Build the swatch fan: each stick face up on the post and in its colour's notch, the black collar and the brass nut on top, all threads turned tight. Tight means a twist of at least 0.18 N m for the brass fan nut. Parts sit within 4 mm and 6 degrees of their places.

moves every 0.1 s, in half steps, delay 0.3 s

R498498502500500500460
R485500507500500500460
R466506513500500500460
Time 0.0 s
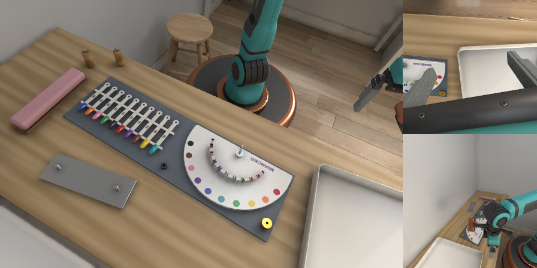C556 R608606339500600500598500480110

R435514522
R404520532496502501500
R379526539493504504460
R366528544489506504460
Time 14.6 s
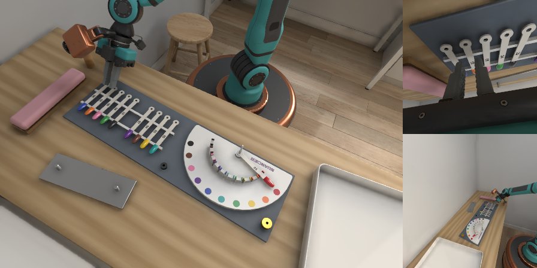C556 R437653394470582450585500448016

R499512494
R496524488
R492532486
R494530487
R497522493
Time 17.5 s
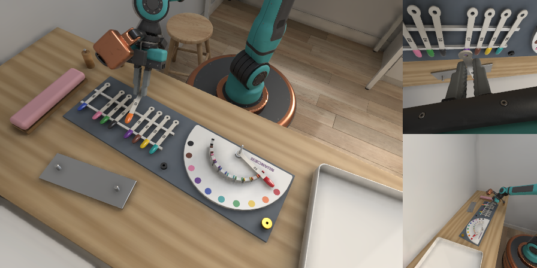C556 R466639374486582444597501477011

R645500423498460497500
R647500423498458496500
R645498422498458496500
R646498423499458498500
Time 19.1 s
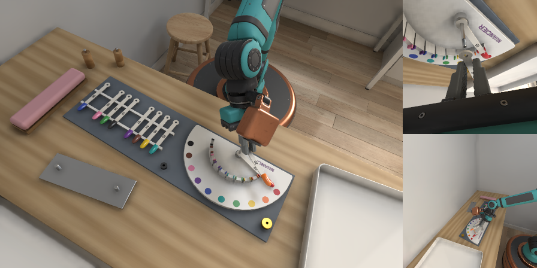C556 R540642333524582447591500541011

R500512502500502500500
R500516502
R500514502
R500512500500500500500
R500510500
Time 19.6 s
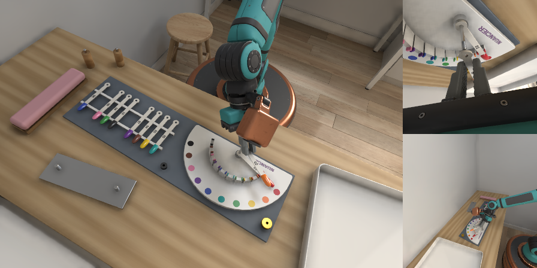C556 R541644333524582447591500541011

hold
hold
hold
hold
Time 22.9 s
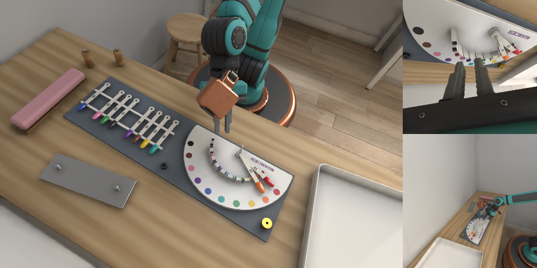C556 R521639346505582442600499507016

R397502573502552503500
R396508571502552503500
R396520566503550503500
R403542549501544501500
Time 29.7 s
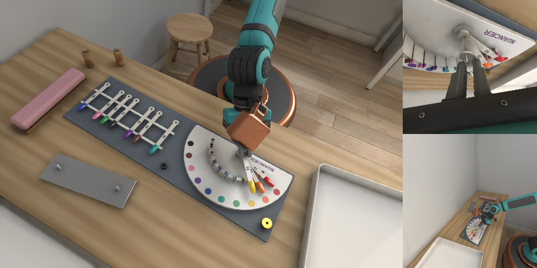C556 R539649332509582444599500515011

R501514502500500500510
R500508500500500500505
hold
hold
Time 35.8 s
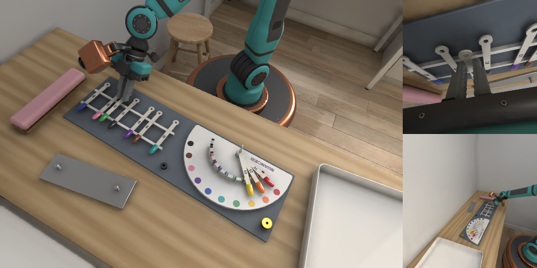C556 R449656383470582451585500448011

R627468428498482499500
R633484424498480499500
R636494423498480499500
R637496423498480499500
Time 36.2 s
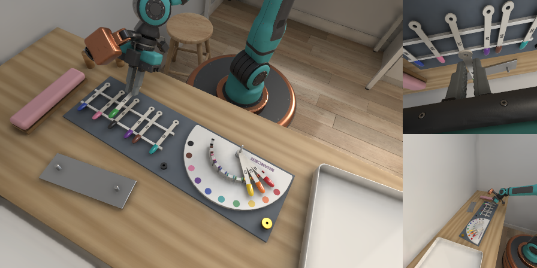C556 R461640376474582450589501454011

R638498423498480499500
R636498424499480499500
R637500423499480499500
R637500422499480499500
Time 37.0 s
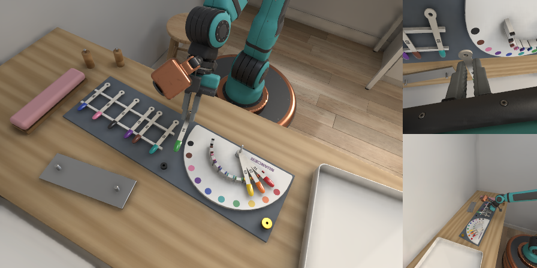C556 R502639352484582445596501473011

R623508430499486498500
R597518446
R568526462
R538522481
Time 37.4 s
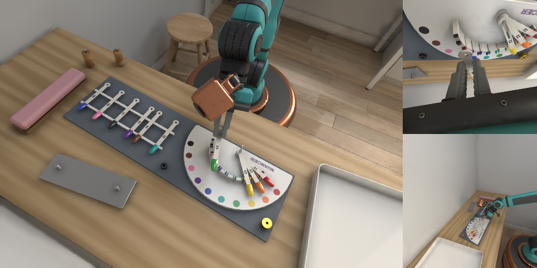C556 R521638341489582444598501482011

R519514492
hold
hold
hold
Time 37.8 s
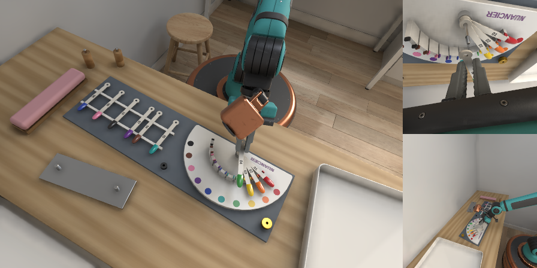C556 R536642332492582444599501486011

hold
hold
R498498501
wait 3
R499506503
R499512503
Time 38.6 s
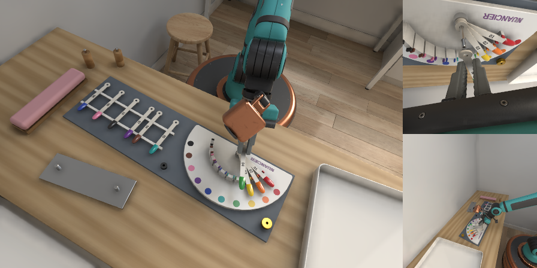C556 R537643332492582443599500487011

R499516503
R501514502
R501512502
R501510502
hold
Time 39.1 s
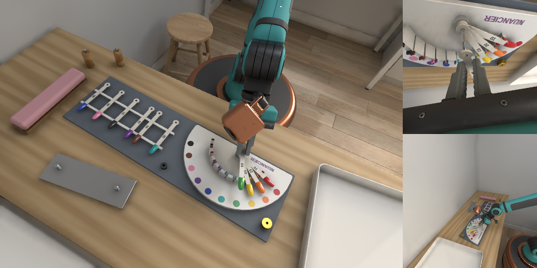C556 R536644332492582443599500487011

hold
hold
hold
R499510503
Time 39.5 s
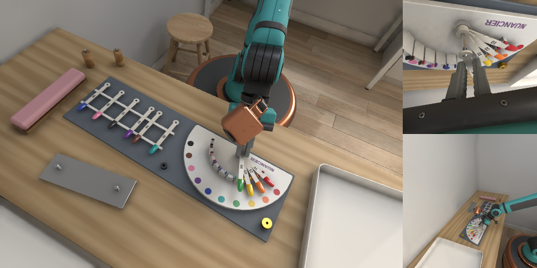C556 R537646332492582443599500487011

R499524503
R501534502
R500536500
R500528500
R500520500500500500510
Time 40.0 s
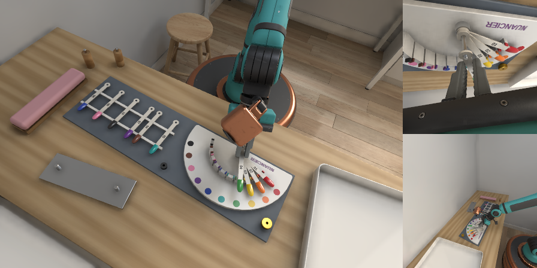C556 R536648332492582443599500487011

R500510500500500500505
hold
hold
hold
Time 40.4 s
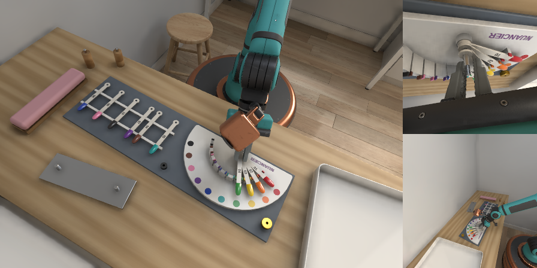C556 R536653332492582443599500487021

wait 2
R499478503
R498456504
R486430515499504498500
R467420530500510500500
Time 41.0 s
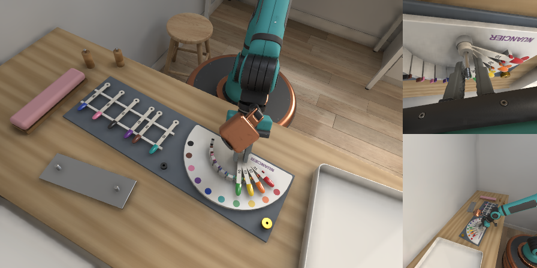C556 R536654332492582444599500487016

R438430552500516500500
R414452572500524500500
R395474584500528500500
R389488592500530500500
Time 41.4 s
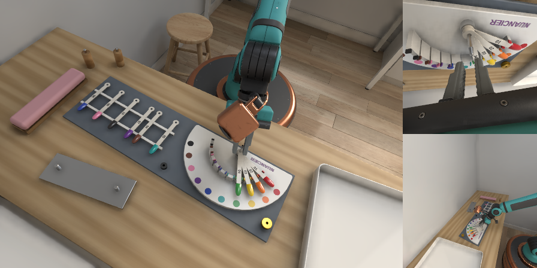C556 R534644334491582444599500484016

R386496594501530502500
R384500595501530501500
R382508591501532501500
R382518584501532501500
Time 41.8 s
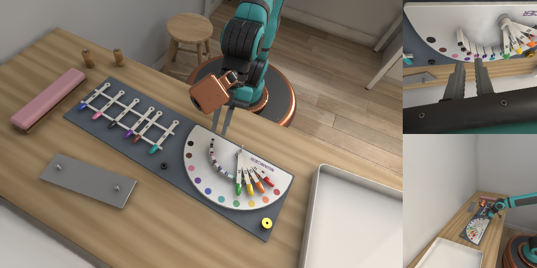C556 R518640347484582445595499470016

R391542564502528501500
R406562541502522501500
R434568516502514501500
R458560500
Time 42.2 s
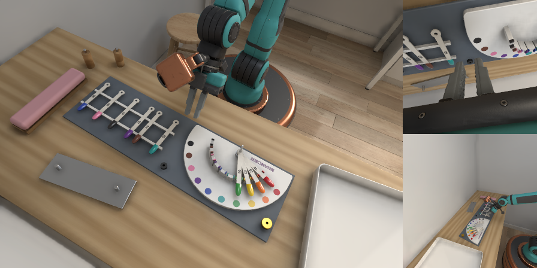C556 R500641360475582449589499455016

R480540494
hold
R498508499
hold
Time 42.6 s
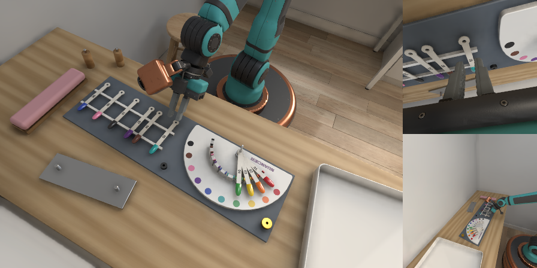C556 R490651363471583451586499449016

hold
hold
R495512492
R493526486
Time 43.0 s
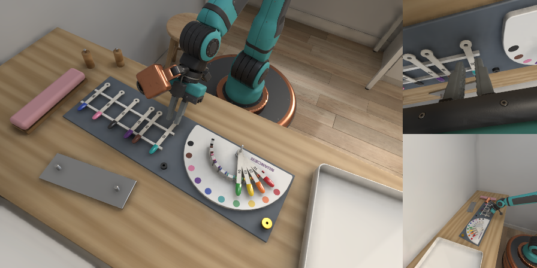C556 R489653362471583452586500448016

R489534484
R491530487
R495520492
R499510497
hold
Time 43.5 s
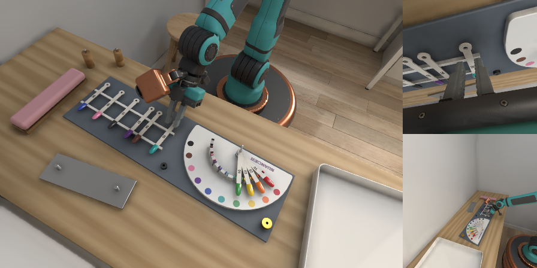C556 R488656361471583452586500448016

hold
hold
R501498503500500500491
hold
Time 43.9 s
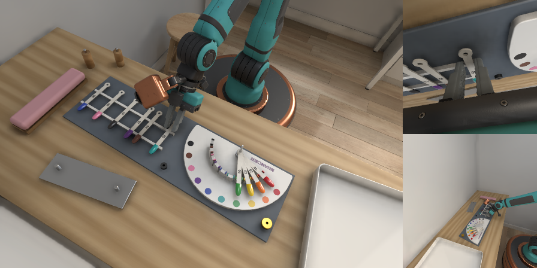C556 R487659360471583452586500448016

hold
hold
hold
hold
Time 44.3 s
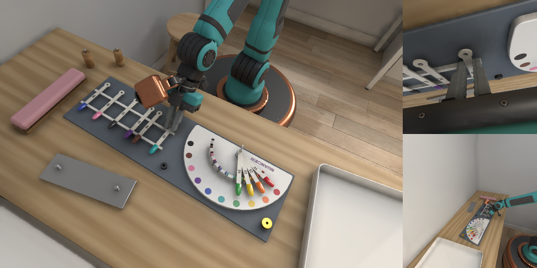C556 R487659360471583452586500448011

R502476501
R506452499
R518416490500498500500
R537396479500494500500
R567400463500492500500
R596418446500490500500
R617446434500490500500
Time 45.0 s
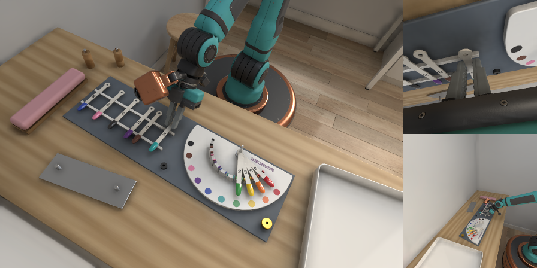C556 R488654359471583452586500448011

R628470428498488499500
R635486424498488499500
R635494423498488499500
R634500426498488499500
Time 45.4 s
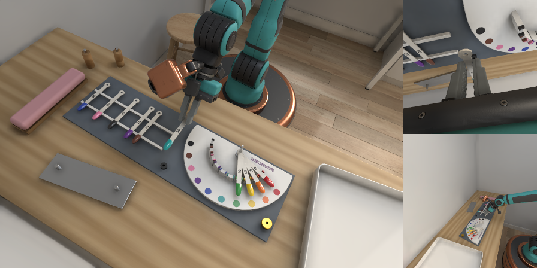C556 R500640352473583451588501452011

R625506430498490499500
R599518446
R570526462
R539524481
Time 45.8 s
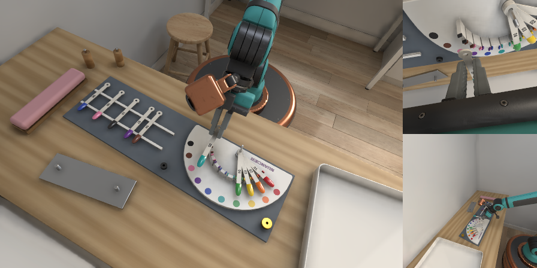C556 R521638340475583449590501457011

hold
hold
R502500501
hold
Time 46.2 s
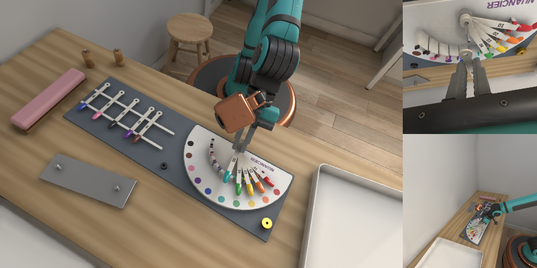C556 R534642333477582448592500460011

hold
R502506501
R502512501
R500516503
R500514503
R499512502
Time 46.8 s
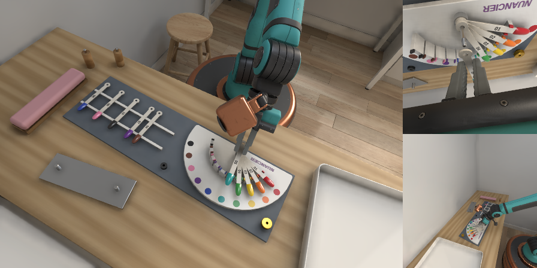C556 R534643332477582448592500460011

R500510500
hold
hold
hold
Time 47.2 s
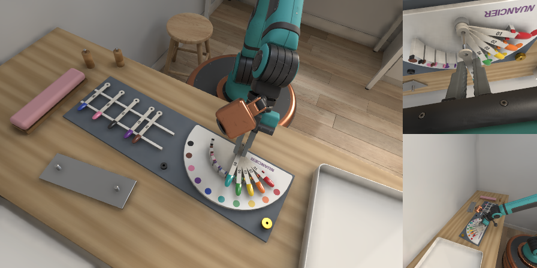C556 R534645333477582448592500460011

hold
R500510503
R500522503
R500532503
R502534501
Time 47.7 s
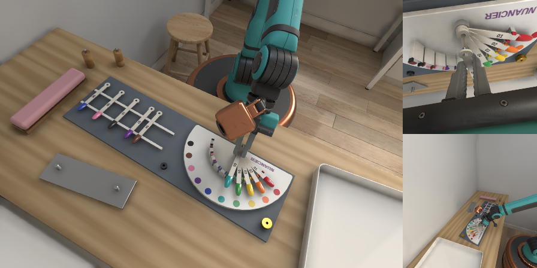C556 R535646332478583448592500460011

R500528500
R500518500500498500510
R499508502500498500505
hold
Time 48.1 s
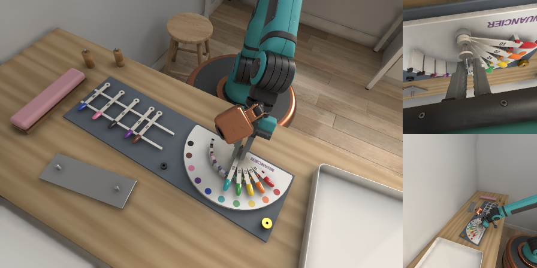C556 R535651333477582448592500460011

R500500503500500500500
hold
hold
hold
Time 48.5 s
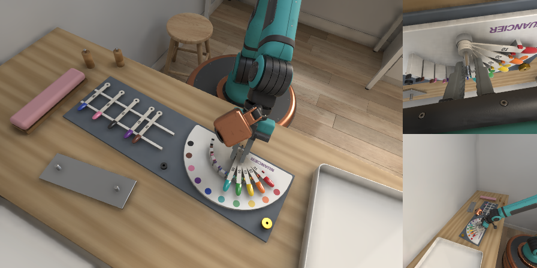C556 R534653332478582448592500461016

R502476501
R496452505
R477428517
R453422533500502500500
R422436557
R398458573500504500500
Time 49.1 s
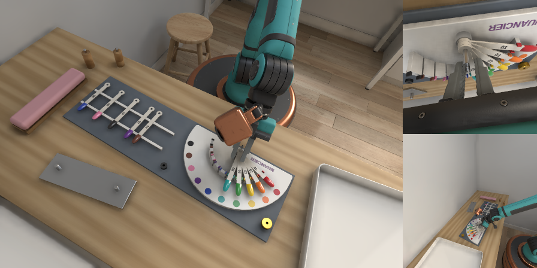C556 R534651333478583448592500461016

R383478585499504502500
R377490590499506502500
R374496590499506502500
R372498592499506502500
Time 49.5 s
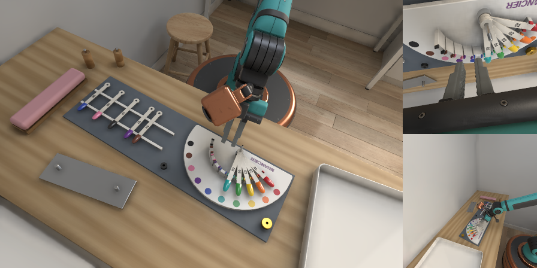C556 R527641338478583448592500460016

R372500591499506502500
R372500592500506503500
R371498592500506503500
R373498591500506503500
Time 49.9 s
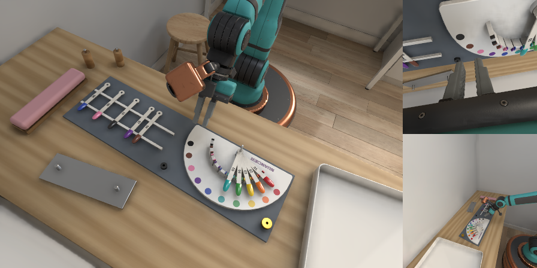C556 R506640353476582448591499458016

R372498591500506503500
R373500592502508501500
R372500592502508501500
R371500592
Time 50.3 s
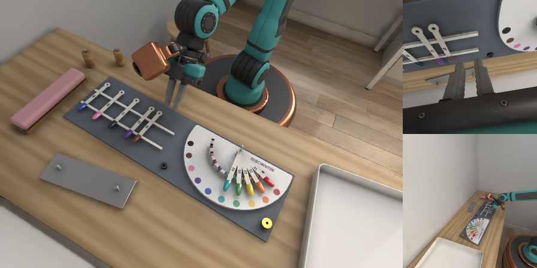C556 R486639367475582448589499455016

R371498592500506503500
R371502593499506502500
R371506591499506502500
R373516583499506502500
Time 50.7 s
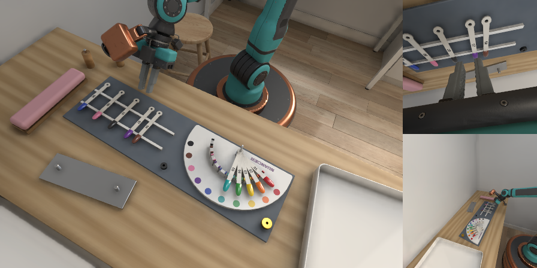C556 R469639379473582449588499453016

R380540564502506501500
R394560541
R424572515
R452566498
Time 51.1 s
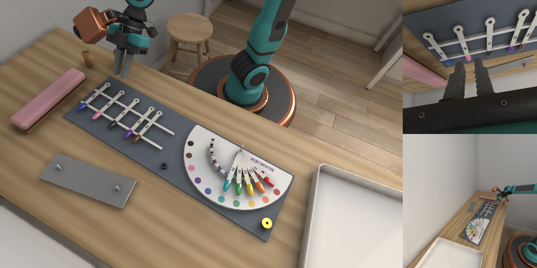C556 R446640394471581449587499450016

R478544493
hold
hold
hold
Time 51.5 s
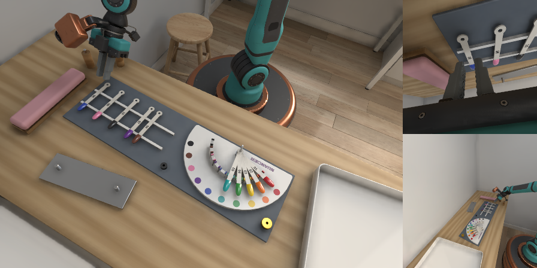C556 R432650398471581450586499449016

hold
hold
hold
hold
R504496500
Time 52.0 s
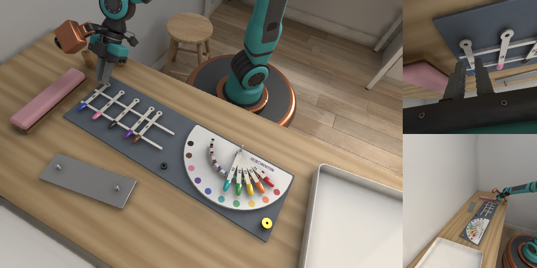C556 R431653398470581450586500448016

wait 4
R497512493
R493526489
R491534485
R493532489
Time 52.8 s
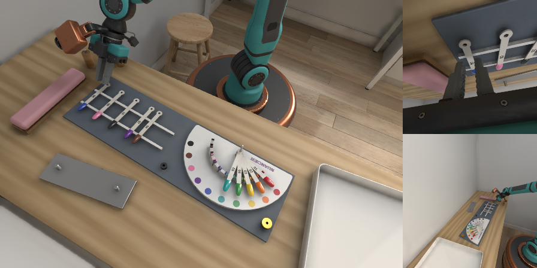C556 R431653398470581450586500448016

R497520493
R499510497
R500502500499500502500
R502500501
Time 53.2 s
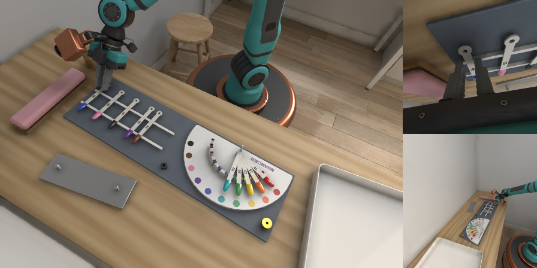C556 R430658395470582450586500448016

hold
R502498501500500500491
hold
hold
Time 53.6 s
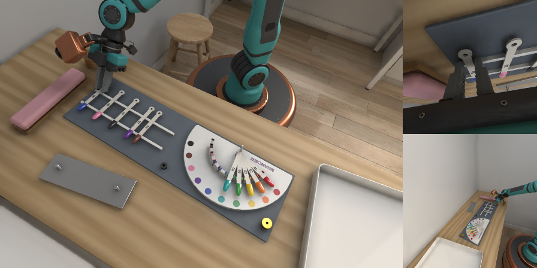C556 R430659395470581450586500448016

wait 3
R503476502
R504452500
R517418492
R535398482500502500500
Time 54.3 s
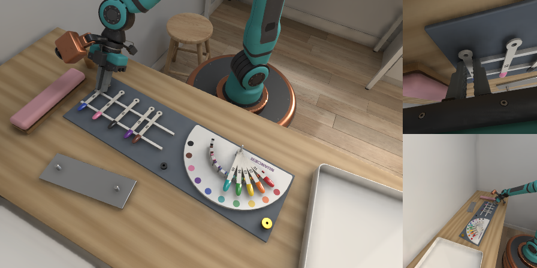C556 R430659395470581450586500448011

R563400464500504500500
R588416449
R610444436499504502500
R622466431499504502500
